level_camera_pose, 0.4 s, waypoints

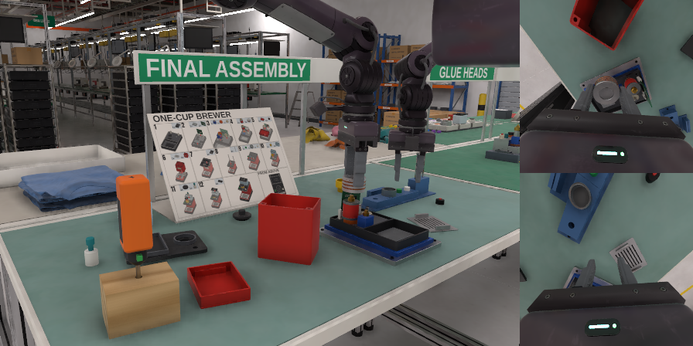R 392 264 1084, 0 100 0, 96 0 -28, 41. L 200 213 865, -1 100 -1, -12 1 99, 47. Base. Camera 374, 0 23 97, 100 -1 0
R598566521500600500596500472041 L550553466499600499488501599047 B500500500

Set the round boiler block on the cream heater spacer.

R626575542500600500580500440041 L566557493500600500521500598037
